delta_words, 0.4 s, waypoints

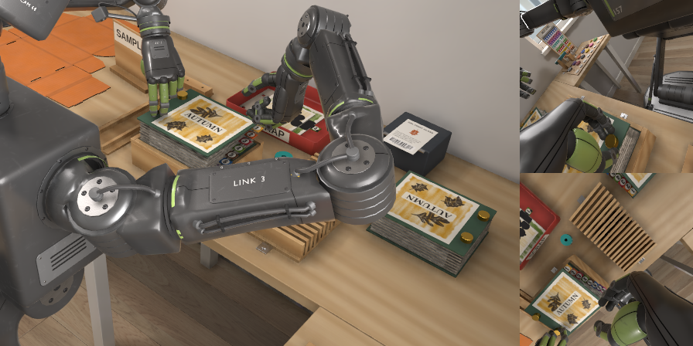R 31 611 987, -75 46 48, 39 89 -25, 21, tips 15 29 124, 24 64 125, 6 65 125, -10 40 66, -21 39 60. L -160 717 1119, 1 100 0, -32 0 95, 19, tips 15 -28 124, 24 -63 125, 6 -62 125, -10 -42 58, -22 -42 52. Base. Camera 1632, 4 62 79, 100 -7 0

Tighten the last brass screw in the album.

R left 1 close 1t500500500i500500499m500500500r500500499l500500500 L left 2 down 1 away 1 ccw 42 open 9t500503500i500494500m500493500r500501506l502503505 B500500500
